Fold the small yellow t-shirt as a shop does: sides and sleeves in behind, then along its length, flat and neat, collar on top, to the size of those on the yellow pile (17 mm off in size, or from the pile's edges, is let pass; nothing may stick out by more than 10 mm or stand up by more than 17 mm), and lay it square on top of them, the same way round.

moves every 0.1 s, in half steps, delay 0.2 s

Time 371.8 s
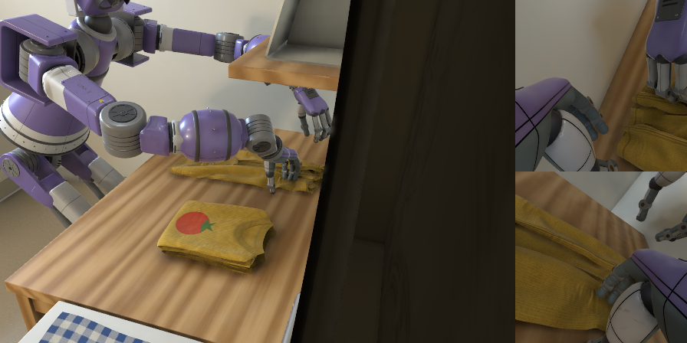C530 R521647491509599505554491584057t515512625i521583625m504583625r488584622e434596455 L544626522515599504446505584032t515477624i521430625m504429625r487429622e481585601

Rt500498500
Rt500498500
Ri500501500
hold
R500498500t500498500
R500494500
R502486499
R502482499498500501500t500501500e503482497
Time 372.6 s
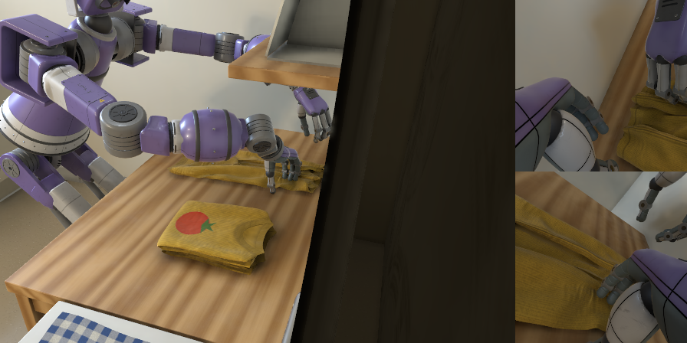C530 R521647491509599505554491584059t515510625i521583625m504583625r488584622e434595454 L544626522515599504446505584032t515477624i521430625m504429625r487429622e481585601

R500480500
R499480498
R501480497501504502500i500499500
R503478495501508502500
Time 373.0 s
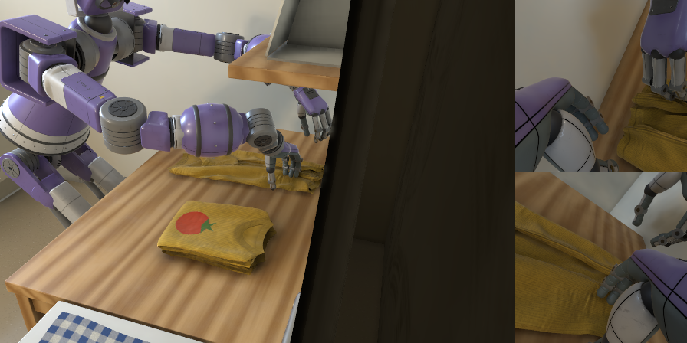C530 R521643491509600504554492584059t515510625i521584625m504583625r488584622e435592454 L545626522515599504446505584032t515477624i521430625m504429625r487429622e481585601

R501478491498514501500
R502476487498518501500
R504474486500522500500
R505474484500524500500
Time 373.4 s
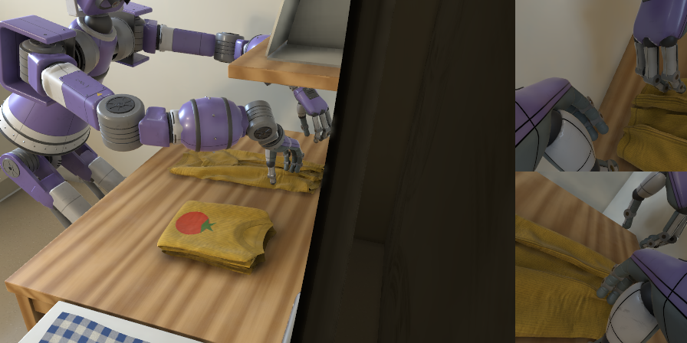C530 R522638490508600502561493579058t515510625i521583625m504583625r488584622e433589451 L545626522515599504446505584032t515477624i521430625m504429625r487429622e481585601

R505474484498526501500
R505474482498528501500
R505476482501526502500
R505478482501526502500
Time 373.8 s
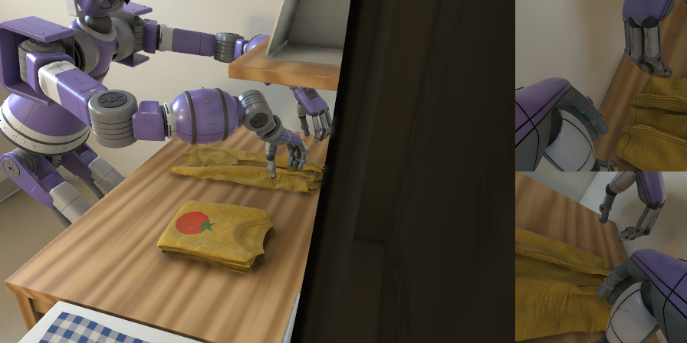C530 R523632486508600500574494567058t515510625i521583625m504583625r488584622e431586448 L544626522515599504446505584032t515477624i521430625m504429625r487429622e481585601

R506484486498522501500e496478493
R505486490498518501500
R501490491500514500500
R500494494500508500500
